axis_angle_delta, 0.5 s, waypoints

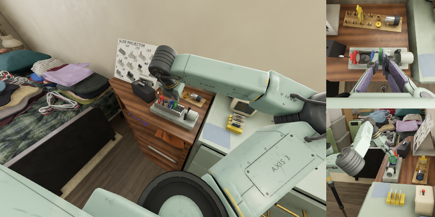R 638 106 976, 50 -10 -86, -20 -98 0, 6. Camera 232 27 1321, 65 24 -72, 34 -94 0

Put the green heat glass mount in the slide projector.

position: 0.0 0.0 -0.5; rotation: 0.90 -0.25 0.35 0.1; gripper: 0.0
